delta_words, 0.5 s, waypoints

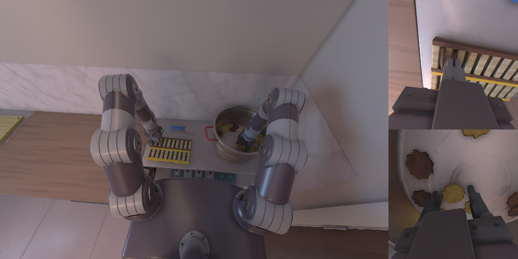R 305 796 395, 0 100 0, -52 0 85, 58. L -228 749 418, 0 100 1, 99 0 -11, 4. Base. Camera 1612, 0 83 55, 100 0 0

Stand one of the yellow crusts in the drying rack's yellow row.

R down 1 away 1 tipaway 0 close 17 L down 2 tipaway 0 open 10 B500500500
